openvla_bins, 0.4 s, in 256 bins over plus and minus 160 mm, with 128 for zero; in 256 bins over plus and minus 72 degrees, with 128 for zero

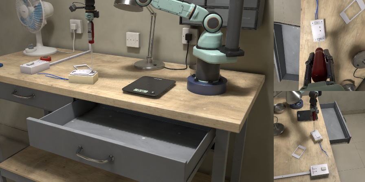R -203 -244 1382, -1 94 35, 6 -35 94, 27. Camera 617, 0 -94 -35

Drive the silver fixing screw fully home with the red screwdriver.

127 124 127 129 68 106 0
